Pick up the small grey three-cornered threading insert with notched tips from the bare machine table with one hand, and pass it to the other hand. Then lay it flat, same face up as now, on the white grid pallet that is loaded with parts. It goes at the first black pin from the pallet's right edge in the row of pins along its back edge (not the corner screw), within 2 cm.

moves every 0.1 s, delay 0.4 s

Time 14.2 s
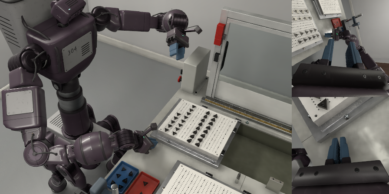C541 R515756461565564541553500415004e399732430 L538671514492543410428436475030e530692631

R500493500 L498504493501500503500
R500487499 L498509487502501506500
R500482499 L497514482503501508496
R500476500498500497500 L496519474505501511500
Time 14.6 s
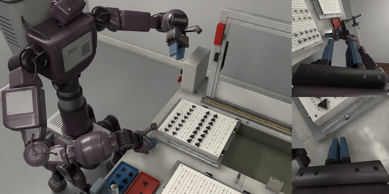C541 R515756461565564541553500415004e399732430 L538671514492543410428436475030e530692631

R499472500495500494500 L496523467506501514491
R498471499492500490500 L497526463506501515500
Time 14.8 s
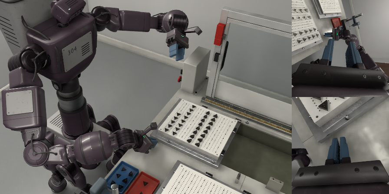C541 R515755462565564541553500415004e399732430 L537672513491544411429435475030e530693630

R498471499491500487500 L497528462506501515482
R498473499490500485500 L497529462506501515500
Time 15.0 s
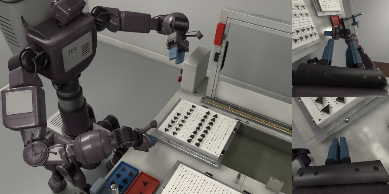C541 R515751461565564541553500415004e400730428 L537675509488545412433431474030e531694626

R498474498489500484500 L497528461506501515500
R498476497489500484500 L497528462506501515500
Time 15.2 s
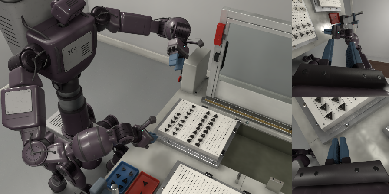C541 R515745461568563538553495415004e399729427 L536679502482547414440426471030e532696619

R498477497489500485500 L497528463506501515500
R498479497489500485500 L496528464506501515500
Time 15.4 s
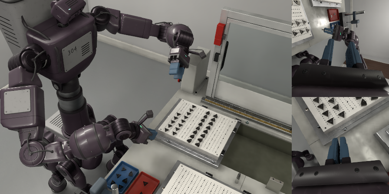C541 R514739461573559534552484416004e397728426 L536685494476549416448420469030e533698611

R499480496489500485500 L495526465506500515500
R499482495489500485500 L494525467506500515500
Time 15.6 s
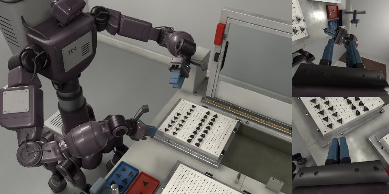C541 R514735461578554531550475417004e395728425 L536690488471549418455417466030e532701602

R499483495489501484500 L493523469506501515500
R499486495489501484500 L491521472506501515500
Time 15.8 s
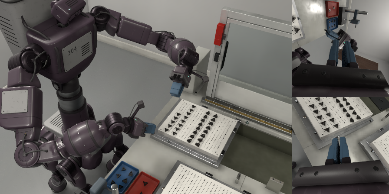C541 R513729460585545526546460421004e393728425 L535698478463549421467414462012e531703594

R499487494489500485500 L489518474506501515500
R499488493489500485500 L488516478506501515500
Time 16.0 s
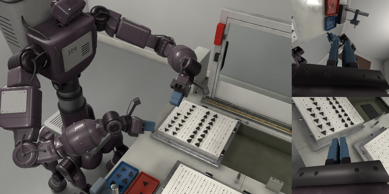C541 R513725460589539524542451424004e391729425 L534702472458548423474412460012e529705585

R499490493490500486500 L487513482506501514500
R500493493493500490500 L487509487505501512500
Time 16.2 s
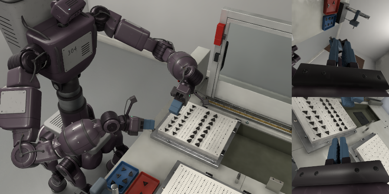C541 R513720458594529520534438429004e389731426 L533708463451545426486412455012e526706577

R500493494496500494500 L489506491504500509500
R500496496498500497500 L492504496503500506500
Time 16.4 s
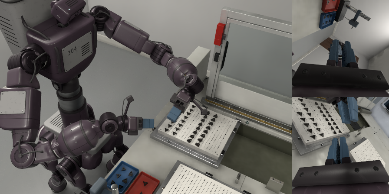C541 R513718457596519518527429435004e388732427 L531712458445543428496413451012e524707570

R500498497 L494502498501500504500
hold
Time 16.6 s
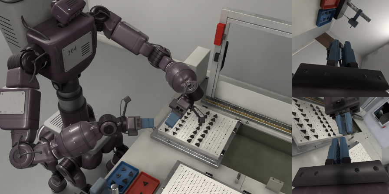C541 R513716456598513517521423439004e386733428 L529715454441540430503414449012e521708565

hold
hold
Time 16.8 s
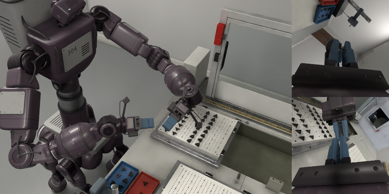C541 R513714454598506517515419443004e386733428 L525717451437537432511417445012e519708562

hold
L498497500501500500500
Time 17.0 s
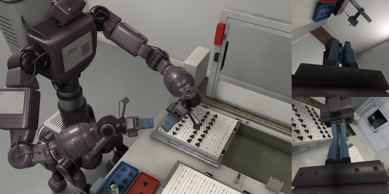C541 R513714454598505517514419444004e385733427 L524717451436536432513418444012e519709561

L496495499
L494495498501500501500
L493498498
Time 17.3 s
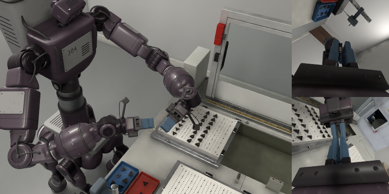C541 R513714454598506517514419444004e385732427 L524717451436535432514418444012e519709561

L493500497
L493501497
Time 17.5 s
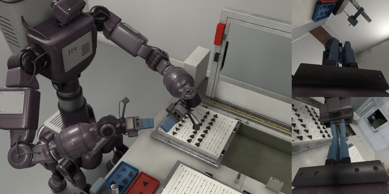C541 R513714454598506517514419444004e385733427 L524717451436535432514418444012e519709561

L493500498
L495500499
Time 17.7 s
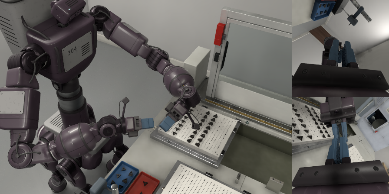C541 R513714454598506517514419444004e385732427 L523716450435536432514419444012e519708561

L497500499
hold
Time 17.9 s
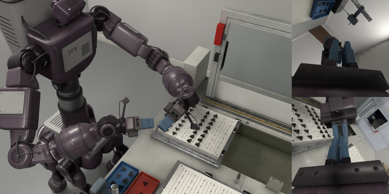C541 R513714454598506517514419444004e385732427 L521716450435536433515419443012e519709561

hold
L500500500
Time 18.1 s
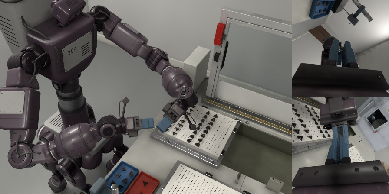C541 R513714454598506517514419444004e385733427 L519716449435535433515419443012e518709561

hold
hold
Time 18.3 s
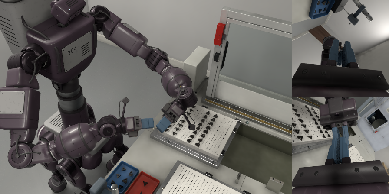C541 R513714454598506517514419444004e385732427 L519716449435535432515419443012e518709561

L499501500
L498501500500500500488
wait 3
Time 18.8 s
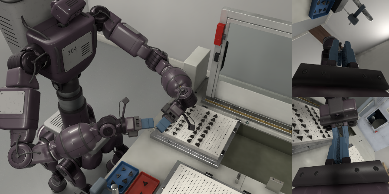C541 R513714454598506517514419444004e385732427 L519716449435535433515419443012e518709561

hold
hold
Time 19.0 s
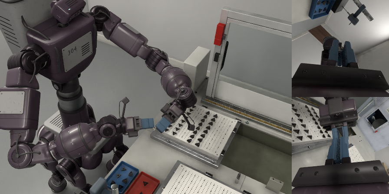C541 R513714454598506517514419444004e385732427 L518716449435535433515419443012e518709561

hold
hold
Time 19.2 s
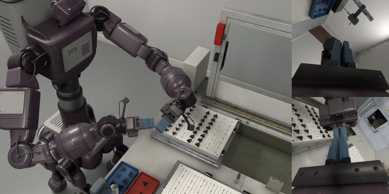C541 R513714454598506517514419444004e385732427 L518716449435535433515419443004e518709561

R500500500500500500530
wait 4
L500501500
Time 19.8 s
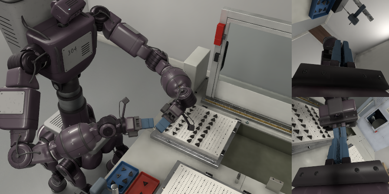C541 R513714454598505517514419444004e385733427 L518716449435535433515419443004e518709561

hold
R498500500 L501500500
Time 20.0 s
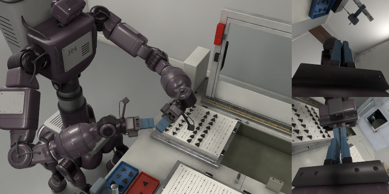C541 R513714454598505517514419444015e385733427 L518716449435535433515419443004e518709561

R495500499 L504500501
R491500499 L508500501
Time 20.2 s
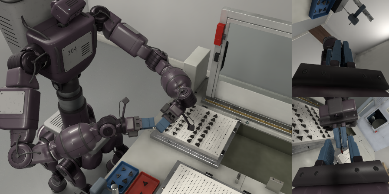C541 R513714454598505517514419444034e385733427 L518716449435535432515419443004e518709561

R488500498500501500500 L513500502501498497500
R486499498501501501500 L519500502502495494500
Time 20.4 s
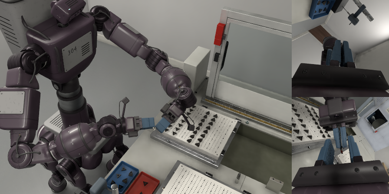C541 R513714454598506517514419444034e385733427 L518716449435535432515419443004e518709561

R485499497503502503500 L525501503503492491500
R485499497507503505500 L530502502504490488500
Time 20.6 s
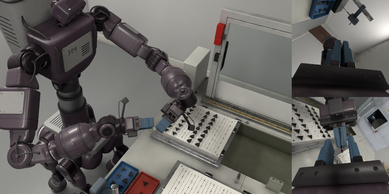C541 R512714453598506517514419444034e384732427 L519716449435535433515419443004e518709561

R487499497509504507500e491504503 L534503502504488486500
R488498497510505508500e494503503 L537504501504488485500
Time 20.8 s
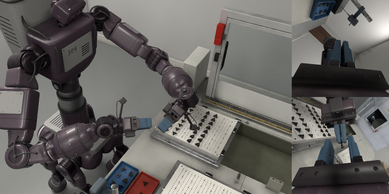C541 R509714453598506517514419444034e382733427 L521716449436537432514419443004e519708561

R489498497510505508500 L540506501505488485500
R490499497510505508500 L541506500505487485500e505487500
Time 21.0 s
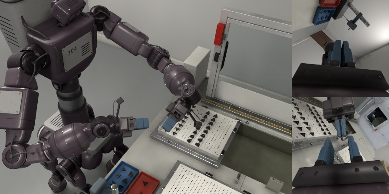C541 R506713452599507515515420442034e379733427 L527717450443542430512419442004e520706563

R491498497510505508500 L541508500505487485500
R493498497510506508500 L541509499505487485500
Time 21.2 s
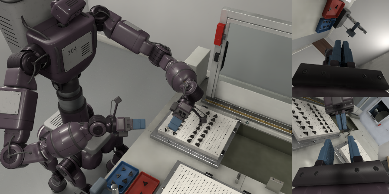C541 R504713452599510514516424438034e377734428 L532717450450548427510420441004e523703564

R494498497510506508500 L541510499505488485500
R494498497511505508500 L539512498505488485500
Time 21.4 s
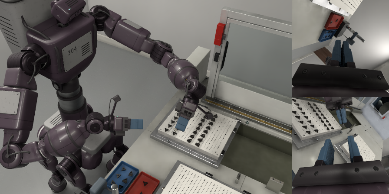C541 R501713451598516510519431430034e376734429 L542718451466557425506422438004e524700565

R495497498511505508500 L537513498505487485500
R497498498510505508500 L534514498504487485500
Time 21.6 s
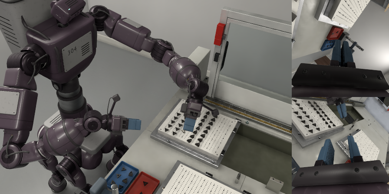C541 R499712450597521508520437425034e375735429 L551720451479562425503424436004e525697565

R498499498510505508500 L531515499504488485500
R499499498510505508500 L527517498505488485500
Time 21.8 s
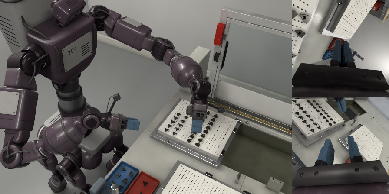C541 R498712450597525506520443421034e376736430 L557721451490566426502425434004e525694563

R499498498510505508500 L522518498505487486500
R500497498509505508500 L517518498505488486500
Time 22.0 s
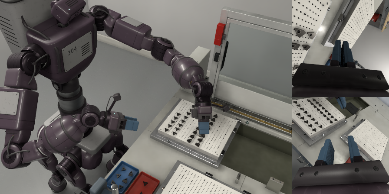C541 R496711449595532504520453414034e377736430 L567725451507570429500428430004e524692561

R501498498507504506500 L512517499504491488500
R502499499505503504500 L506515499502494492500
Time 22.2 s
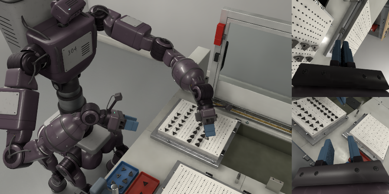C541 R496711449593537503519460410034e379736430 L574728451521570432498431428004e523691558

R501500500503501503500 L503512499501496496500
R501499500501500501500 L501508500
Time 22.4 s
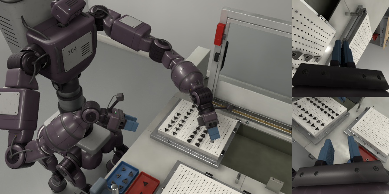C541 R496711448591541503518466408034e381735429 L578730450531570436498433426004e521691555

L500505500
hold
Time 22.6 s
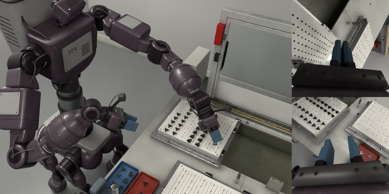C541 R496710448588547502516474405034e384734429 L582735450545568442497437423004e519691551

hold
hold
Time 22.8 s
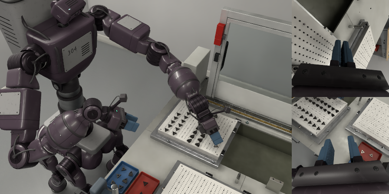C541 R496710448587549502515477404034e385734428 L583738450549567444498437422004e518692550

hold
L500502500
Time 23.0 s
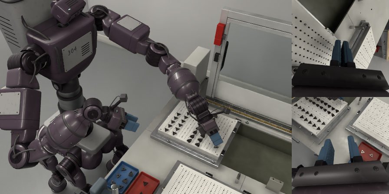C541 R496710447587549502515477404034e385734428 L583739450549567445498437422004e518693549

L500503500
L500504500
L501504500
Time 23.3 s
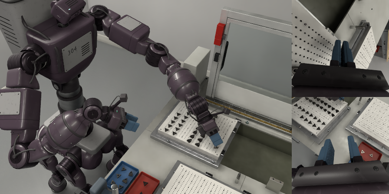C541 R496710447587549502515477404034e385734428 L583739450549567445498437422004e517693549

L501505500
L500505500
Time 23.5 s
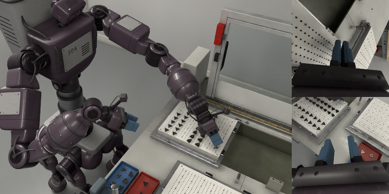C541 R496710448587548502515477404034e385734428 L583739450549567445498437422004e517693549

L500504500
L500504500
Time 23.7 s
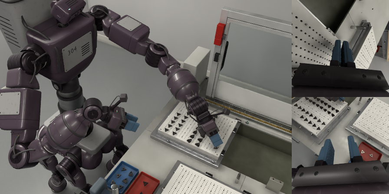C541 R496710448587549502515477404034e385734428 L583740450549567445498437422004e517693549

L500503500
L500502500
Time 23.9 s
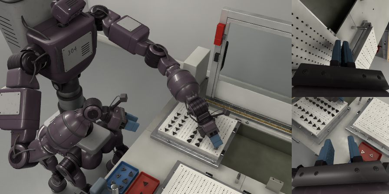C541 R496710448587549502515477404034e385734428 L583741450549567445498437422004e516694548

L500501500
L499502500
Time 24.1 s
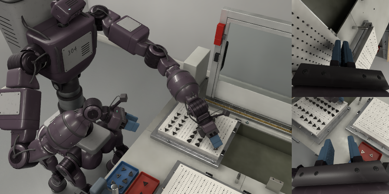C541 R496710448587549502515477404034e385734428 L583742450549567445498437422004e516694548

L500502500
L500502500
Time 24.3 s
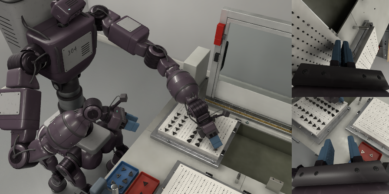C541 R496710447587549502515477404034e385734428 L583743450549567445498437422004e516695548

L500500500
hold
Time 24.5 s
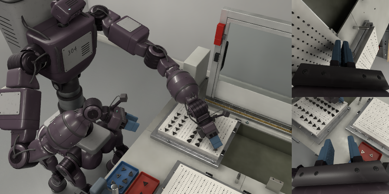C541 R496710448587548502515477404034e385734428 L583743450549567445498437422004e516695548

hold
hold
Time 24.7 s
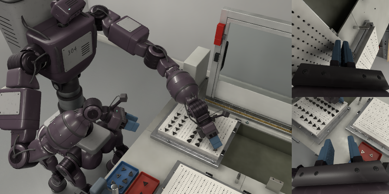C541 R496710448587548502515477404034e385734428 L583743450549567445498437422004e515695548

hold
hold
L500500500500500500510
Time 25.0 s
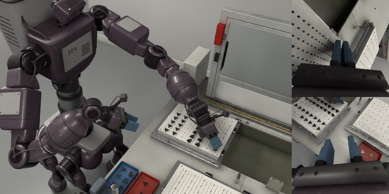C541 R496710448587549502515477404034e385734428 L583743450549567445498437422004e516695548

L500500500500500500505
hold
L500500502
L501501504
L501500505
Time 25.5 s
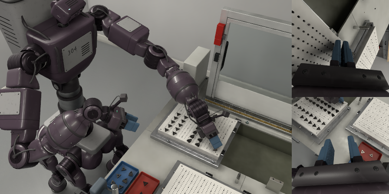C541 R496710448587548502515477404034e385734428 L583743450549567445498437422004e516695548

L500499504
L500499504
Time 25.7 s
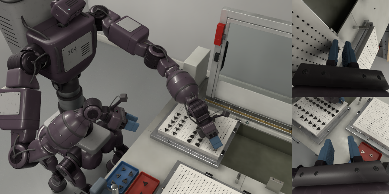C541 R496710447587548502515477404034e385734428 L583743450549567445498437422011e516695548

L500499505
L500499505
